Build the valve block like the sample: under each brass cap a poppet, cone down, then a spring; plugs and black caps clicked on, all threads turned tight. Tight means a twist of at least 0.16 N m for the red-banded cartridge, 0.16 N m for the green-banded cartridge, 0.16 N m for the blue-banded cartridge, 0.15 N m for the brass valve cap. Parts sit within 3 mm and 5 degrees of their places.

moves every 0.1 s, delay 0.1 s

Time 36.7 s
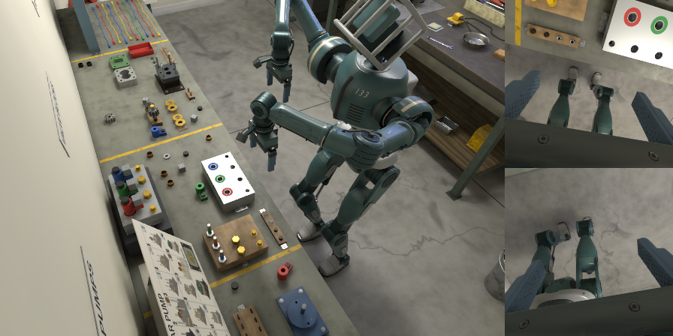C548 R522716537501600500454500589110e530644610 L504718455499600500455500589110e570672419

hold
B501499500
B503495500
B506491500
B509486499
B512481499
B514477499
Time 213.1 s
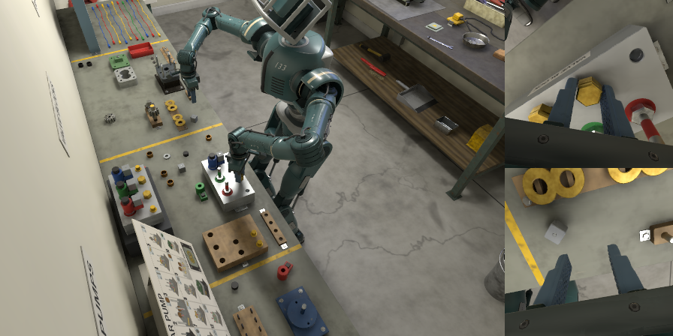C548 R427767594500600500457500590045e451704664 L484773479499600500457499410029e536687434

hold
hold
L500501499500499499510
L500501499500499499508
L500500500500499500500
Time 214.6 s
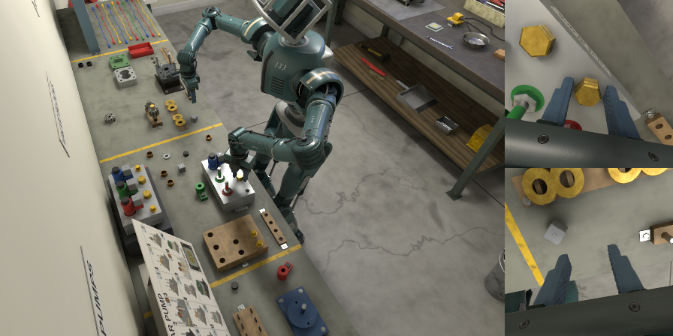C548 R427767594501600500457500590045e451703664 L484773479499600500592501462037e537689433

L500500500500442499500
L500500500499443500500
L500500500499443500500e501501499
L500500500500442500500
L499500500500442500500
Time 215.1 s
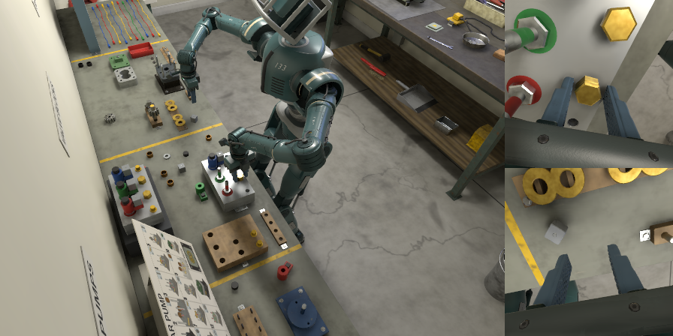C548 R428767594500600500457500590045e451704664 L484773479499600500577500564037e537690433

L500500500500442500500e499501501
L501500500500442500500
L500500501500442500500
L500500500500442499500
L500500500500443499500e500501500
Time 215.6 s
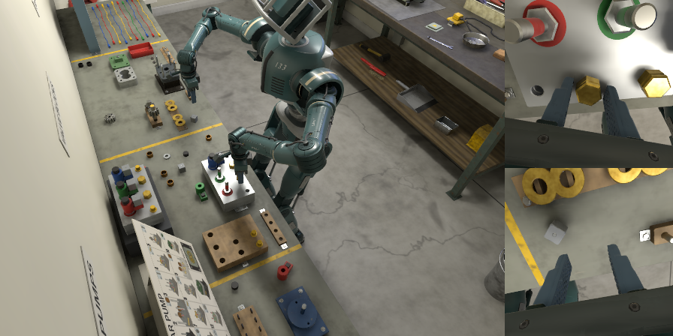C548 R428767594501600500457500590045e451703664 L484773479499600500478499598037e538692433

L500500500500443500500
L500500501499442500500
L501500500500442500500e501501500
L500500500500443500500
L500500500500459500500
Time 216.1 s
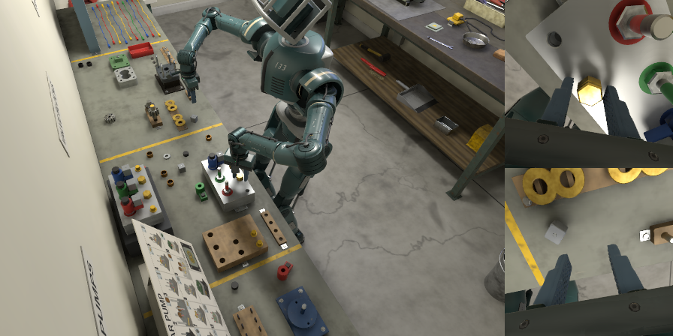C548 R427767594500600500457500590045e451704664 L484773479499600500403499526037e538693432

L500500500500483500500
hold
hold
L500500500500500500463
hold
hold
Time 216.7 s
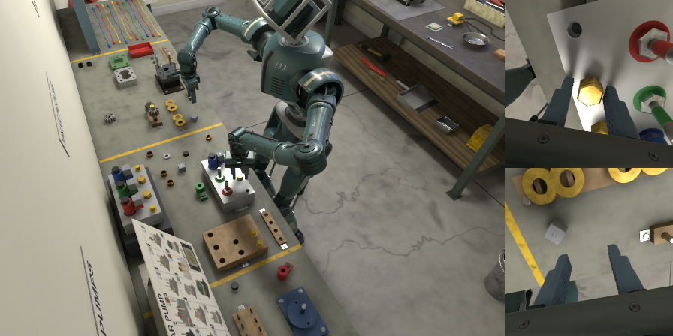C548 R428767594501600500457500590045e451703664 L484773479499600501400499500032e539694432

hold
L501500500500501499500
L501500500499518499500
L500500499499541499500
L500500499499554499500e496494501
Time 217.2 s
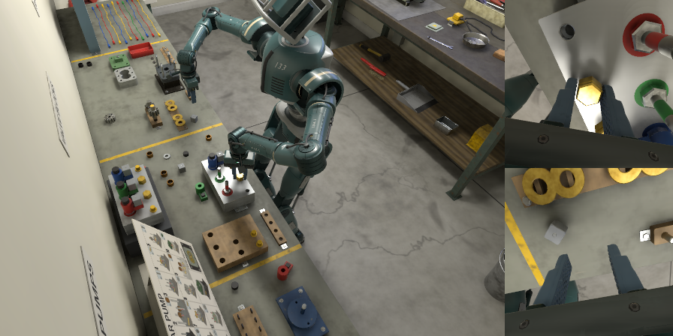C548 R427767594501600500457500590045e451703664 L484773479499600500402499520029e539694432

L500500499500557499500
L500500499500558499500
L500500499500558499500
L500500499500558499500e497494501
L500500499500558499500
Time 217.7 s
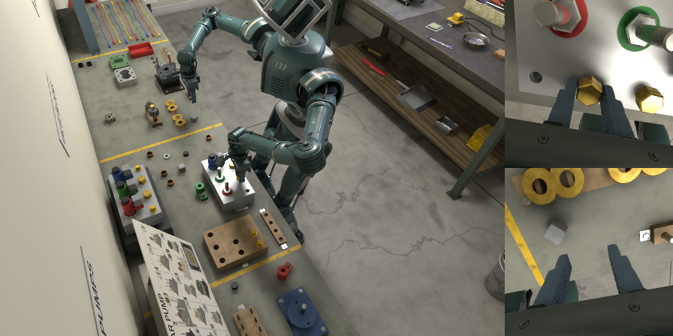C548 R428767594501600500457500590045e451703664 L484773479499600500471500596029e538693433

L500500499500558500500
L500500500500558500500e498497501
L500500500500558500500
L500500500501558499500
L500500500501558499500e498496501
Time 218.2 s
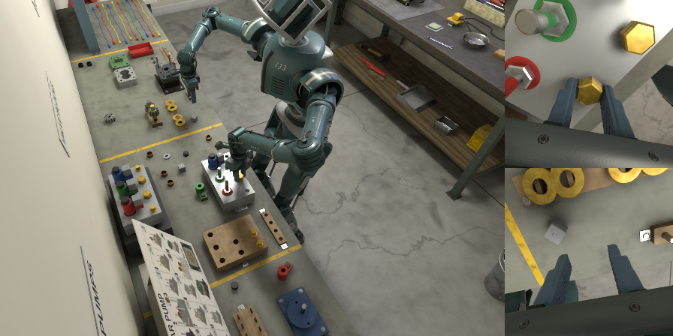C548 R428767594501600500457500590045e451704664 L484773479499600499572501570029e537691433

L500500500501558499500
L500500500501558499500
L500500500501558499500e498496501
L500500500501558499500
L500500500500558499500
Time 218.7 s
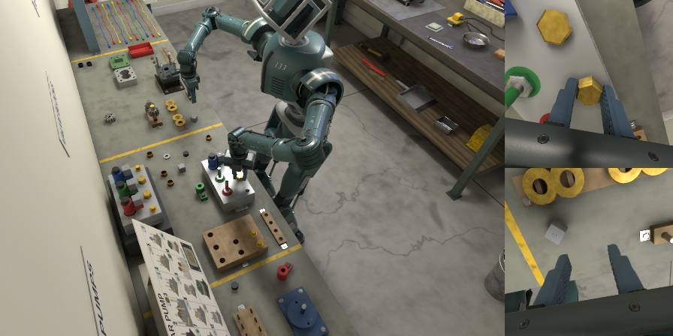C548 R428767594500600500457500590045e451703664 L484773479499600500595501468029e536689433

L500500500500558499500e499496500
L500500500500558499500
L500500500500558499500
L500500500500558499500e497496501
L500500499500558499500
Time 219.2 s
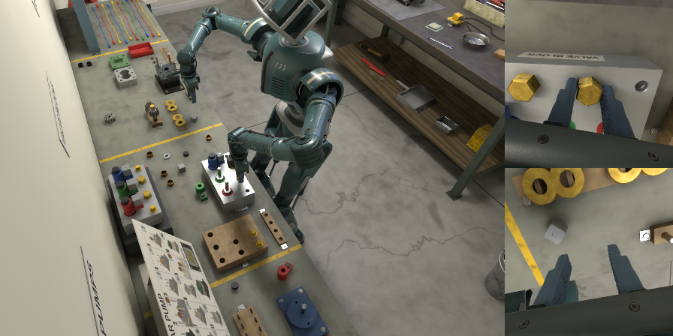C548 R428767594501600500457500590045e451704664 L484773479499600499516500401029e536688434

L500500499500557499500
L500500499500541499500e498496501
L500500499500518500500
hold
hold
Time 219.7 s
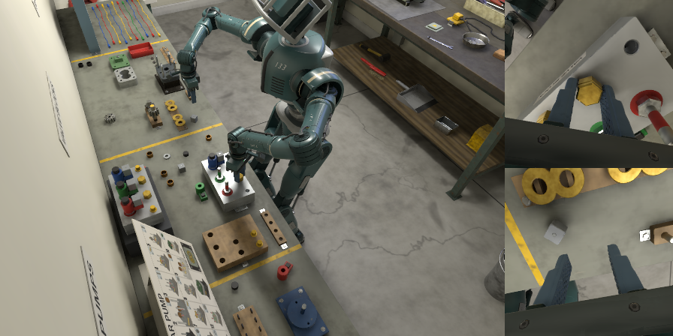C548 R428767594501600500457500590045e451703664 L484773479499600499448499415029e535686434

L500500499500499500510
L500500499500499500508
hold
hold
L500499500500493500500
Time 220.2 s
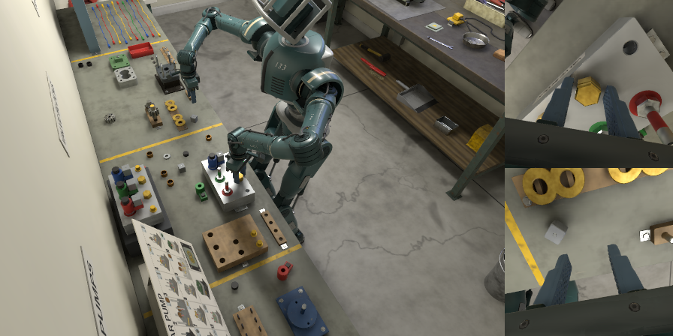C548 R428767594501600500457500590045e451703664 L484773479499600499448499414037e535686434

L500500500500471500500
L501500500500451500500
L501500500500444500500e501502500
L500500501500443500500
L499500501499442500500
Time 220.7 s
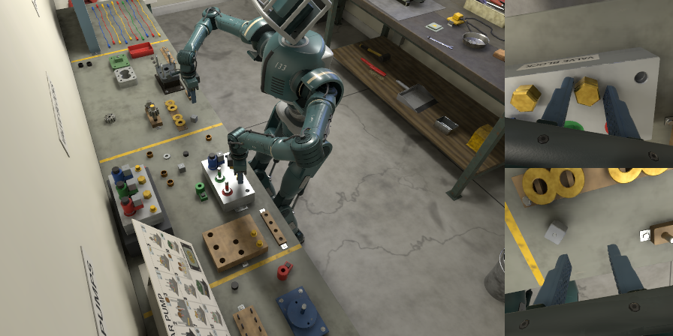C548 R428767594501600500457500590045e451704664 L484773479500600500518500402037e536687434

L500500500499442500500e501502499
L500500500499442500500
L500500500499442500500
L500500500499442500500e500501500
L500500500500443501500
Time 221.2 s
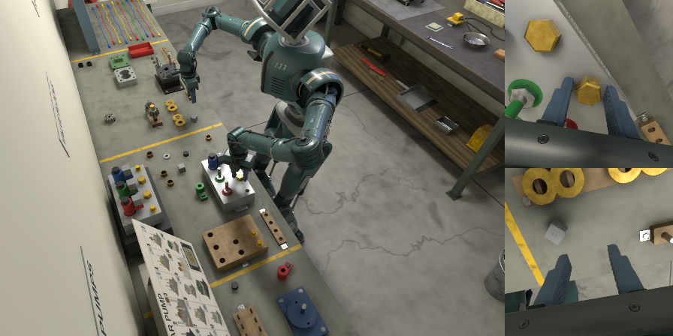C548 R427767594501600500457500590045e451703664 L484773479500600499596500471037e536689433

L500500500500443501500
L500500500499442500500e501503499
L500501500499442500500
L500500500499442500500e501501499
L501500500500442500500
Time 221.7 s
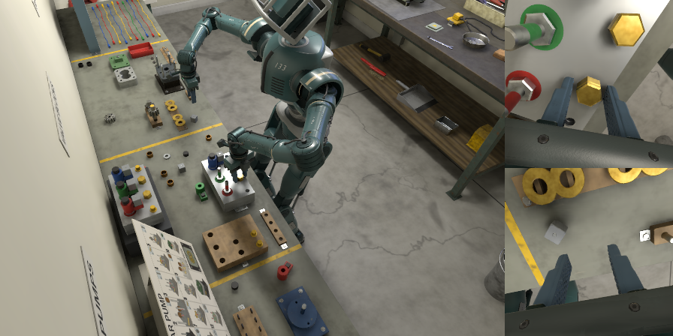C548 R427767594501600500457500590045e451704664 L484773479499600499570501571037e537691433

L500500500500442500500e500500500
L500501500500443500500
L500500500499443500500
L501500500499442500500
L500500501500442500500e502502499
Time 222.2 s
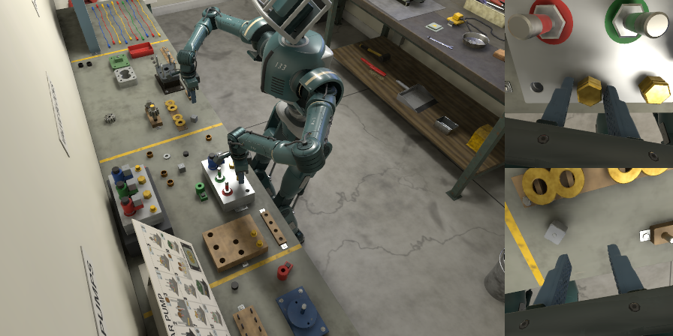C548 R427767594501600500457500590045e451703664 L484773479500600499470501595037e537692433

L500500500500442500500
L499500500499442500500
L500500500499442500500e500503500
L500500500500450500500
L500500500500472500500
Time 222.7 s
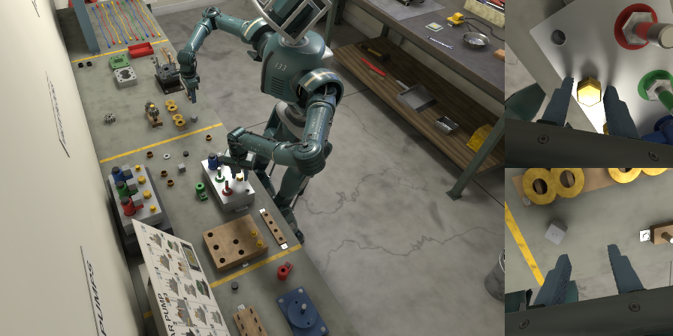C548 R427767594500600500457500590045e451704664 L484773479500600500402500518037e538694433

L500500500500491500500
hold
hold
L500500500500500500463
hold
hold
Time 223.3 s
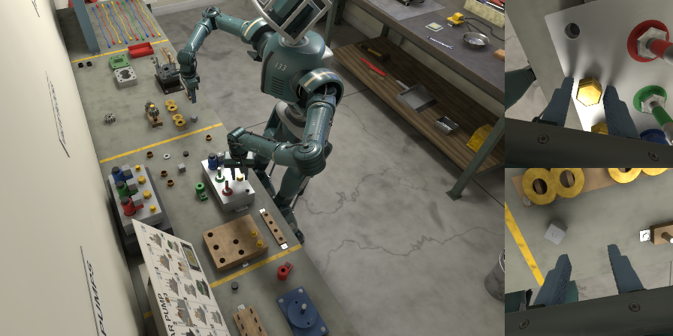C548 R428767594501600500457500590045e451704664 L484773479500600500400500502033e538694433

hold
L501500500500508500500
L501500500500529501500e499495501
L500500500500548501500
L500500500500557501500
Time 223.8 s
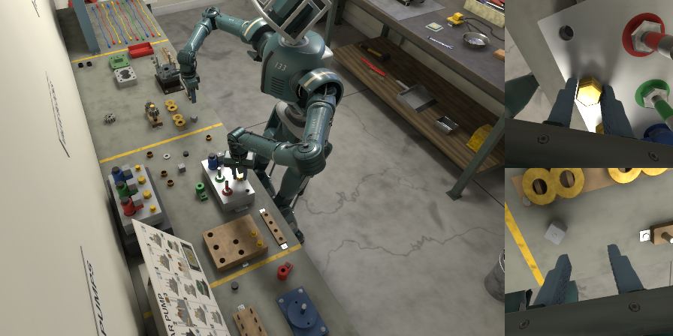C548 R427767594501600500457500590045e451704664 L484773479500600500402500521029e538693433

L500500500500558500500
L501500500500558500500e500496500
L501500500501558500500
L501500500500558500500e499496501
L501500500500557500500
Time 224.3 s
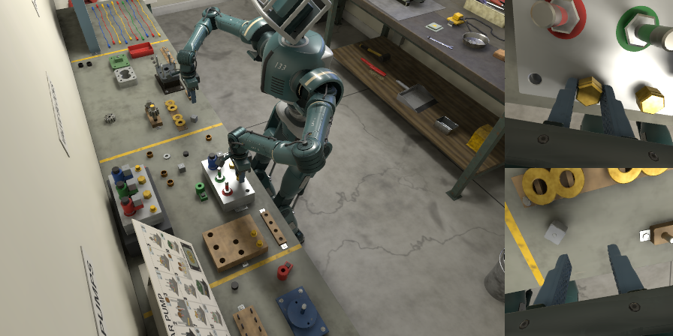C548 R427767594501600500457500590045e451703664 L484773479499600499473500596029e538692433

L501500500500558499500
L501500500500558499500e499495500
L501500500500558499500
L501500500500558499500
L501500500500558499500e498495501
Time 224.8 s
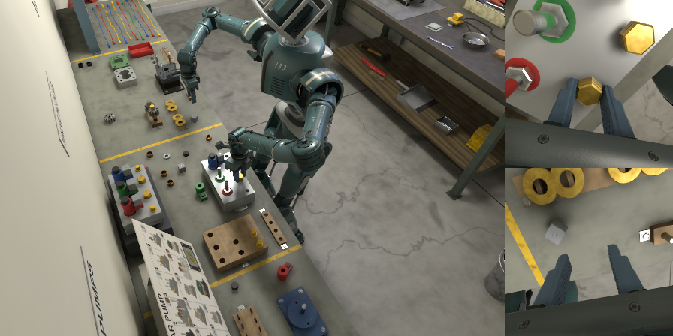C548 R427767594501600500457500590045e451703664 L484773479498600499572502569029e537690433

L501500500500558499500
L501500500500557499500
L501500500500557499500e498496501
L501500500500558499500
L500500500500558499500
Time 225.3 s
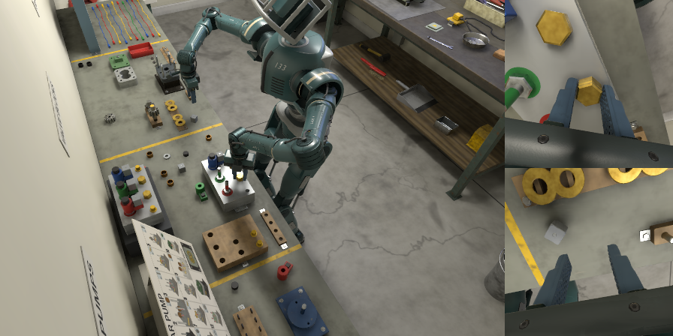C548 R427767594501600500457500590045e451704664 L484773479498600500595502468029e537689433

L500500500499558499500e497496501
L500500500499558499500
L500500500499558499500e497495501
L500500500499558499500
L500500500499558500500e498495501
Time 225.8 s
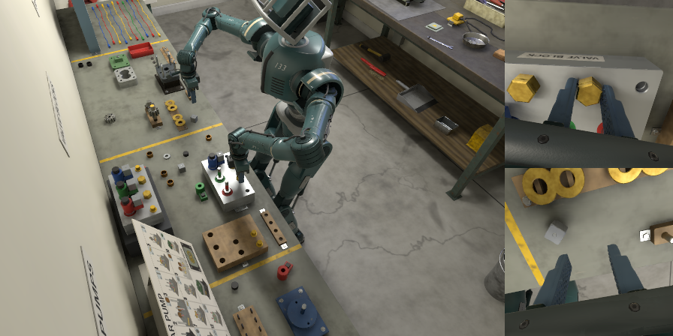C548 R428767594501600500457500590045e451704664 L484773479499600500515500401029e536687434

L500500500500551500500
L500500500500529500500
hold
hold
L500500500500500500510
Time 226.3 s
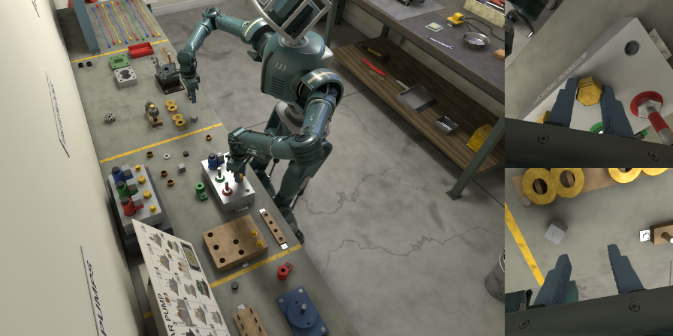C548 R428767594501600500457500590045e451704664 L484773479499600500449499414029e535686434

L500500500500500500508
hold
hold
hold
L500500500500484500500
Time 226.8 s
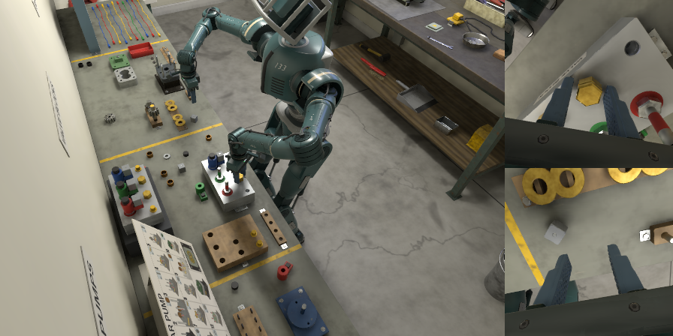C548 R427767594501600500457500590045e451704664 L484773479499600500449499414037e535686434

L500500500500463500500
L500500500500452500500e501500499
L500500500500449500500
L500500500499448500500
L500500500499448500500
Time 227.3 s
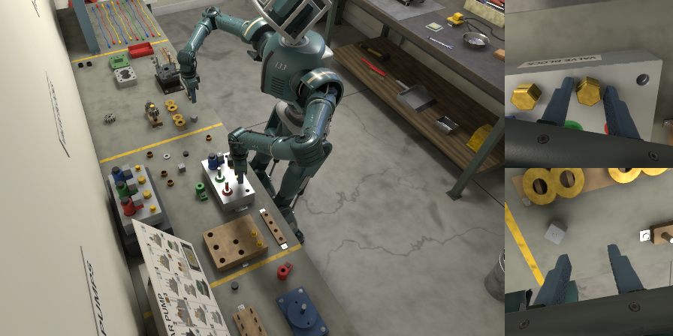C548 R428767594501600500457500590045e451703664 L484773479499600500521500402037e536687434

L500500500500448500500e500501500
L500500500500448500500
L500500500500448500500
L500500500500448500500e502502499
L500500500500448500500
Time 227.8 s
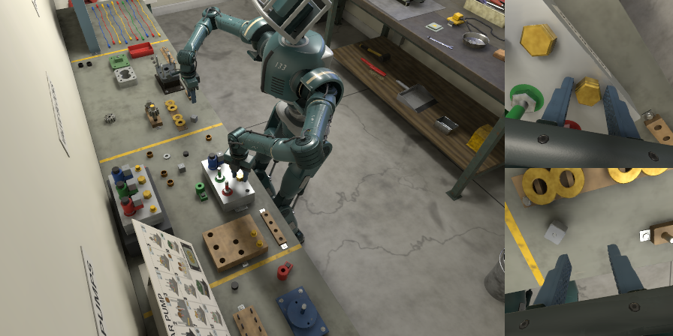C548 R427767594501600500457500590045e451703664 L484773479499600500593501463037e536689433

L500500501500448500500
L501500500500448500500e501502500
L501500500499448500500
L500500500500448500500
L500500501500449500500
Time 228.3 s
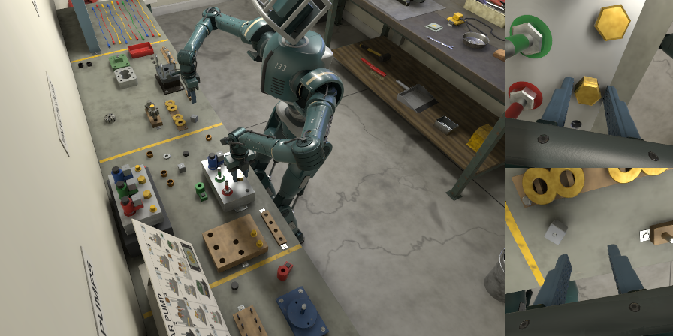C548 R428767594501600500457500590045e451704664 L484773479499600500582501557037e537690433

L500501500500464500500e501500499
L500500500500485500500
hold
hold
L500500500500500500463
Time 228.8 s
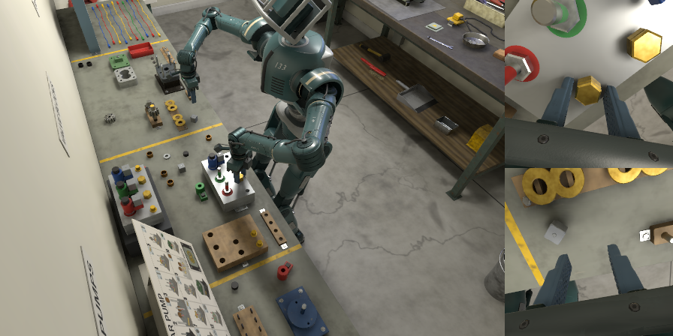C548 R427767594501600500457500590045e451703664 L484773479499600500551501586037e537691433

hold
hold
hold
L500500501500501500500
L500500501500518500500
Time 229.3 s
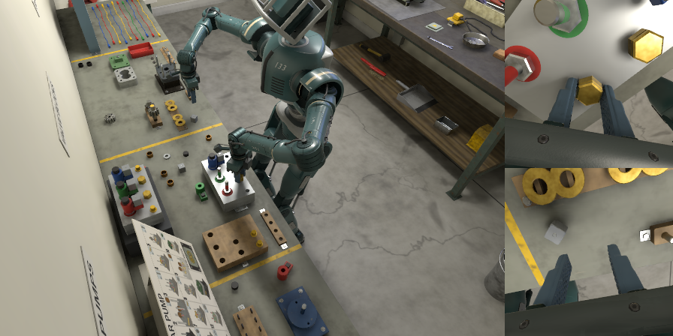C548 R427767594501600500457500590045e451703664 L484773479499600500551501586029e537691433

L499499501501541500500
L499499501501553500500e497496502
L499499501501557500500
L499499501501557500500
L499499501501557500500e497497502
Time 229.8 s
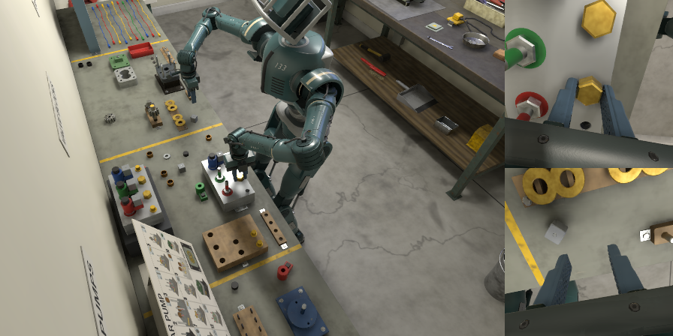C548 R428767594501600500457500590045e451704664 L484773479499600500598501521029e537689433

L499499501501558500500
L500499501500558500500
L500499501500557500500e498496501
L500499501500557500500
L500499501500557500500
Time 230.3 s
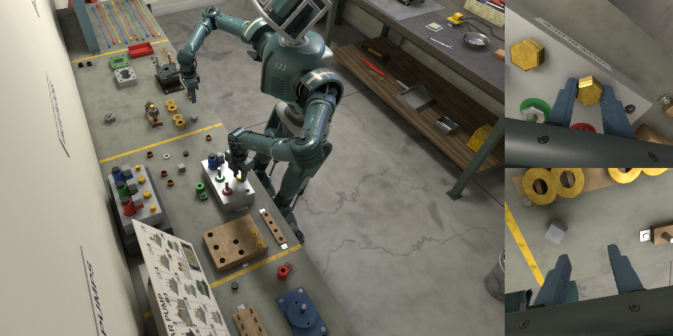C548 R427767594500600500457500590045e451703664 L484773479499600500565501424029e536688434

L500499501501557499500e498497501
L500499501500557500500
L500499501500556500500
L500499500501541500500e501497500
L500499500501518500500
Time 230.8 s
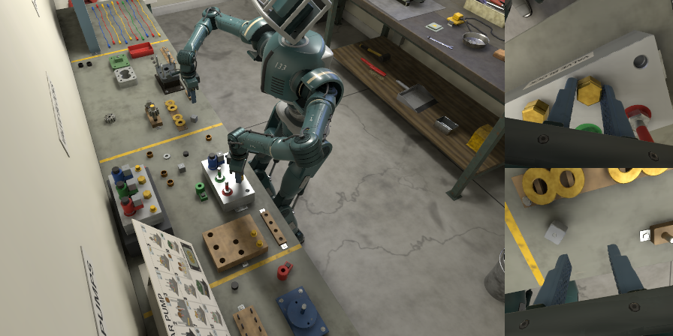C548 R428767594501600500457500590045e451703664 L484773479499600500468500405029e535687434

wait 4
L500498500
hold
hold
R500500500500500500507 L499498500500502500517
hold
L500498500500501500500
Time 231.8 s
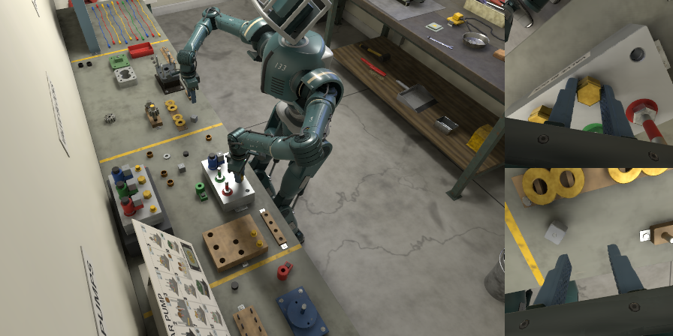C548 R427767594501600500457500590045e451704664 L484773479499600500462500408029e535686434

hold
R500499496500502500500 L501497500
R501496485500510500500 L500485500
R501494471500516501500 L502477495500498500500
R501495456500517501500 L509482481500492500500
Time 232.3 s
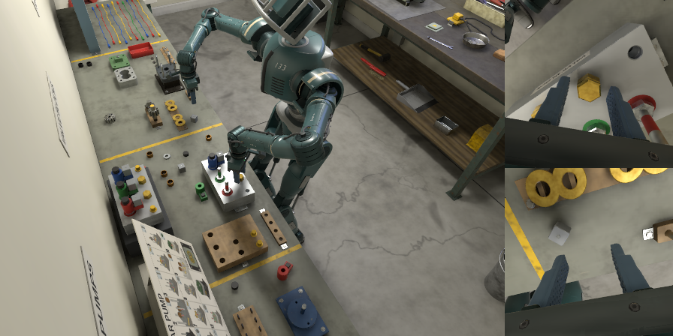C548 R428766591501600500463500593052e449704662 L484770479499600500461500408045e536685434

R501496445500516500500e469506453 L516492469500487499500
R501497441500514500500e471505447 L519501464500487499500e543513492
R501498442500513500500e476505446 L517505465500489500500
R502500443500512500500 L514505473500490500500
R502500442499512501500 L508504483500491499500
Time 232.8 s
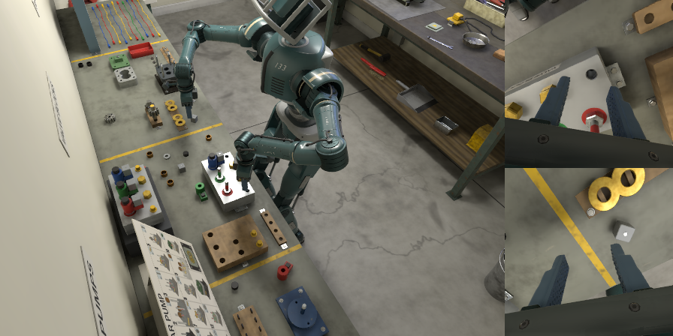C548 R428765563501600501491499600052e434707637 L491766464499600500480500402045e555688431

R501501442499511501500 L504503492
R501502442499511500500 L501501498
R502503442500512500500
R502504443500513500500
R501506444499514501500
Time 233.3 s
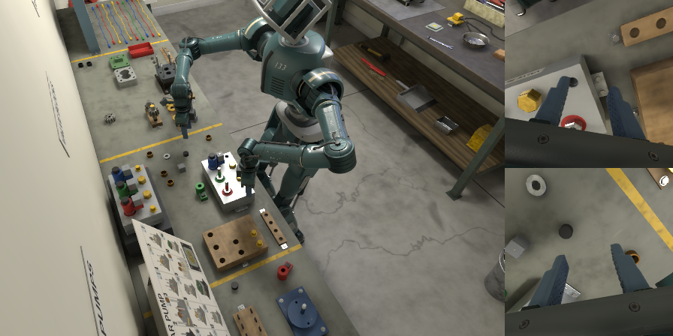C548 R429765531501600501513499599052e430710605 L494767459500600500488500401045e559689431

R501509450499516501500
R501511463499516500500
R500511476499514500500
R499507489500508501500
hold
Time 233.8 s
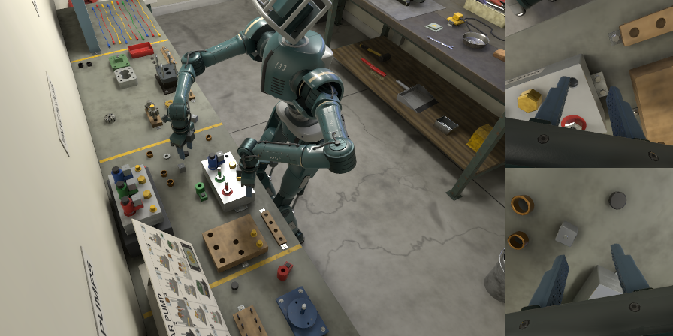C548 R430770507501600501540499591052e436712582 L494767459500600500487500401045e559689431

hold
R500500501499500500500
hold
R500500500
hold
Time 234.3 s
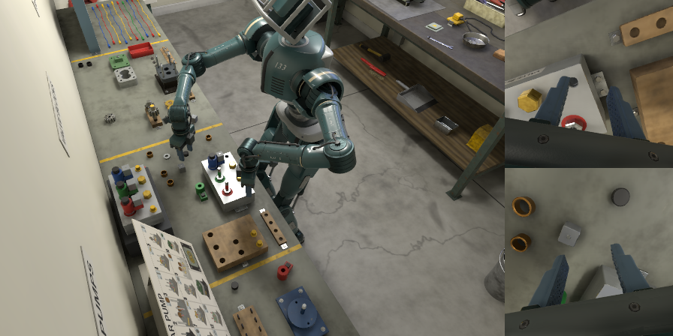C548 R430771507500600500543500590052e436712581 L494767459500600500487500401045e559689431

hold
L500501500 B500501500
B500505500
B500511500
B500517500
B500523500
B500528499
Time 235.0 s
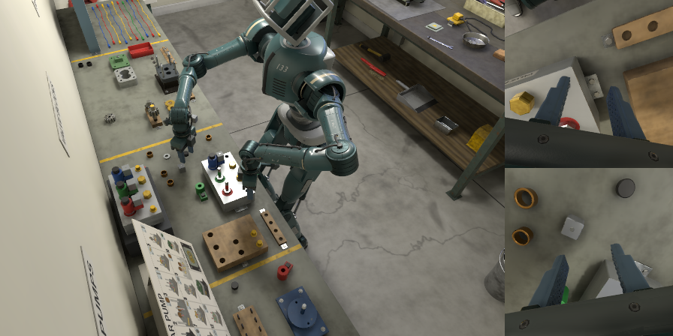C548 R432771503500600500543500590052e438712577 L496767456500600500487500401045e561689427

B500531499
B500533500
B500534500
B500533499
B500531499
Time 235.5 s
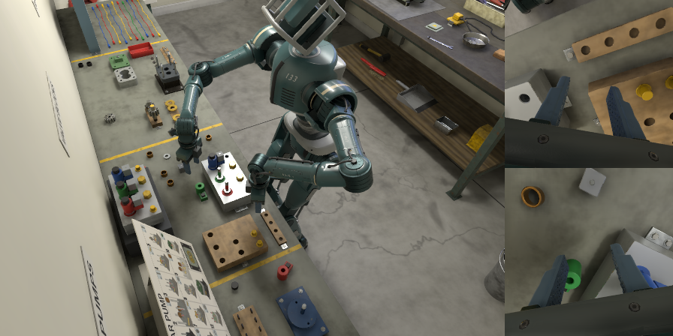C548 R439771488500600500543500590052e446712562 L503767440500600500487500401045e568689411

B500527500
B500522500
B500517500
B500511500
hold
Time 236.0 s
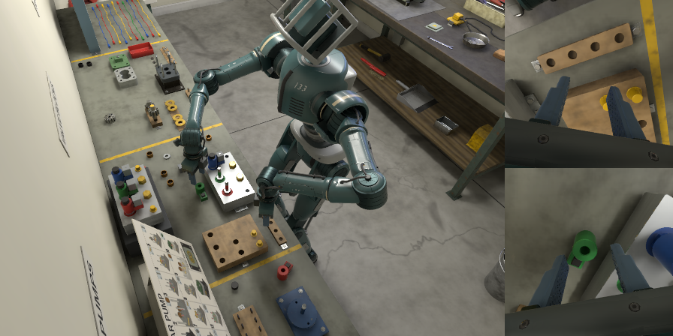C548 R445771475500600500543500590052e452712550 L509767428500600500487500401045e574689399

hold
hold
hold
hold
R501510498 L500500499500485500507
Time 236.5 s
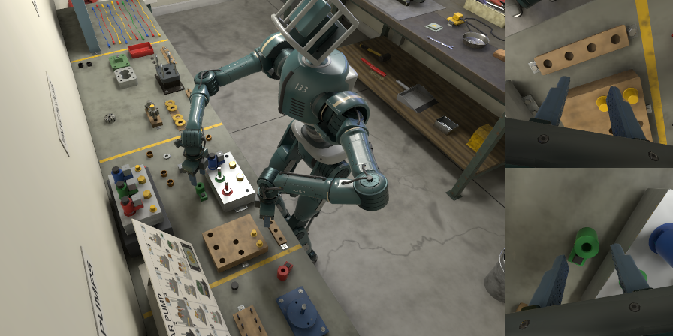C548 R445771475500600500543500590052e452712549 L509767427500600500487500401045e575689398

R502518496 L501499498500470500500
R502514496 L502498494499458500500
L502497491499451499500
L503497487499448499500e509499500
L505496484499447500500e513499501
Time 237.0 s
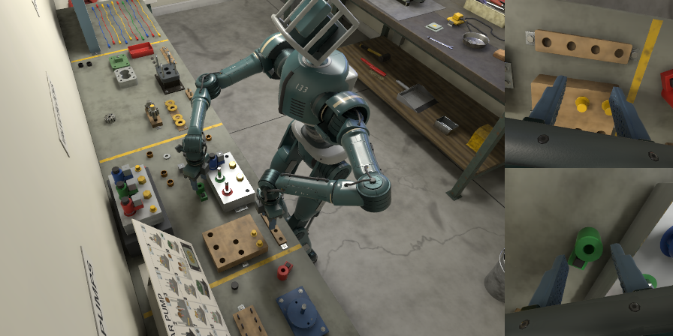C548 R446776473500600500543500590052e453715547 L510767425500600500544500410052e577691398

L506496480499447500500e516502501
L506496478500447500500e514504502
L506495477500447499500e513502502
L507495476499447499500
L508496474499447499500
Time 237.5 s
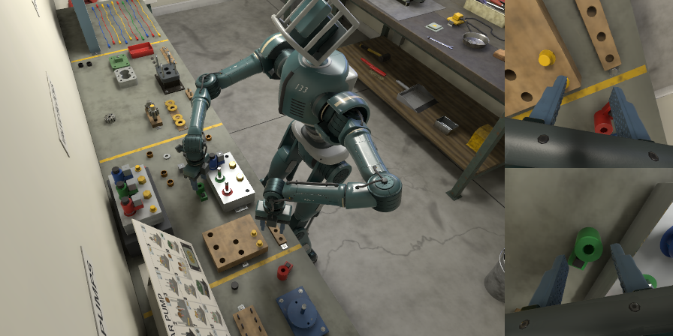C548 R446776473500600500543500590052e453715547 L513764414500600501599500490052e585691399

L508497473499447500500
L507498474499447500500
L507499474500448499500
L507500475500448499500e506498502
L507502476499447499500
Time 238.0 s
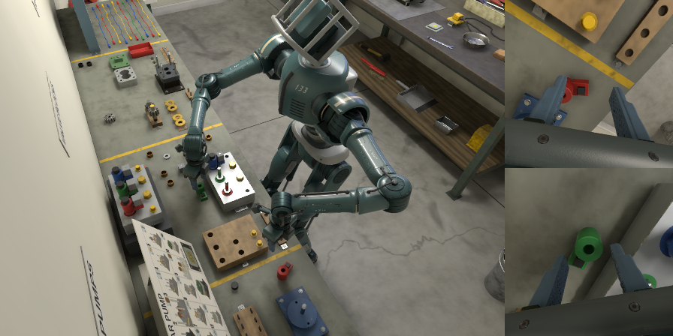C548 R446776473500600500543500590052e453715547 L517763399500600501562500578052e591694400

L506504478499447499500
L505506481499447500500
L504507484499447500500
L504510487500447499500
L503513491500448499500
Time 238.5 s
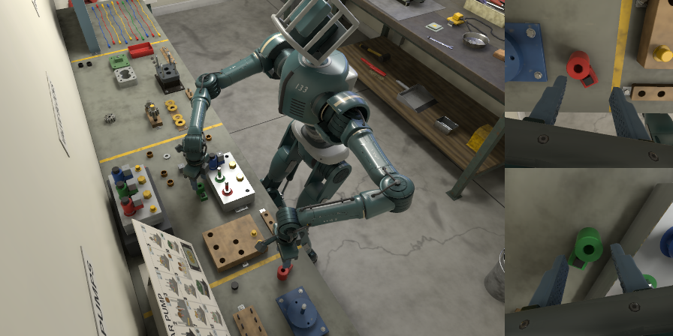C548 R446776473500600500543500590052e453715547 L521765388500600500467500594052e593695400

L502515494499452500500
L501518497499470500500
L500519499
L500512500
hold
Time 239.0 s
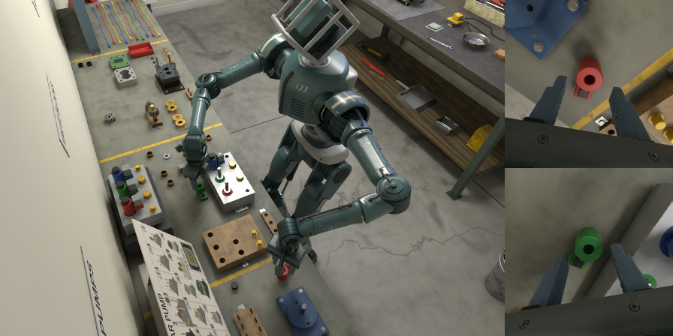C548 R446776473500600500543500590052e453715547 L521774385500600500416500554052e592696400

L500500501500500500500
hold
L500500500
R500501500 L500501499
R499505501 L499504499
R499511501 L498510498
